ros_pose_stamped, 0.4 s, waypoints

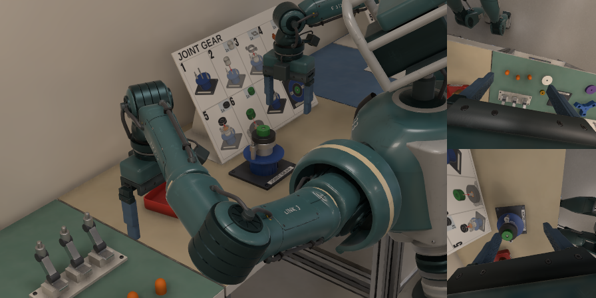R 440 -175 183, 0 0 -100, -99 -15 0, 87. L 291 395 252, 0 0 -100, 0 100 0, 110. Base. Camera -476 1090 964, 58 -65 -50, -76 -65 -4
right_pose: {position: {x: 0.4404, y: -0.1749, z: 0.1833}, orientation: {x: -0.758, y: 0.653, z: -0.001, w: 0.002}}
right_gripper: {position: 0.0874}
left_pose: {position: {x: 0.2912, y: 0.3952, z: 0.2515}, orientation: {x: 0.000, y: 1.000, z: 0.000, w: 0.000}}
left_gripper: {position: 0.1100}
base: {forward: 0.0000, left: 0.0000, turn_left: 0.000}

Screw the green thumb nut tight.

right_pose: {position: {x: 0.4152, y: -0.1966, z: 0.1921}, orientation: {x: -0.853, y: 0.522, z: 0.002, w: -0.002}}
right_gripper: {position: 0.1099}
left_pose: {position: {x: 0.2912, y: 0.3953, z: 0.2515}, orientation: {x: 0.000, y: 1.000, z: 0.000, w: 0.000}}
